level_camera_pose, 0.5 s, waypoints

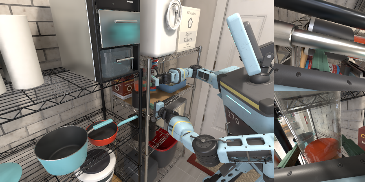R 17 368 970, -94 4 -33, -33 -1 94, 101. L 78 512 928, -63 -2 78, 1 -100 -2, 0. Camera 663, 0 41 91, 100 0 0
R504592492406504467467499594101 L520628482437498578501400498000

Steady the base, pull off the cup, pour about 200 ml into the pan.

R504592493406504467467500594086 L519628483437498578501400498000
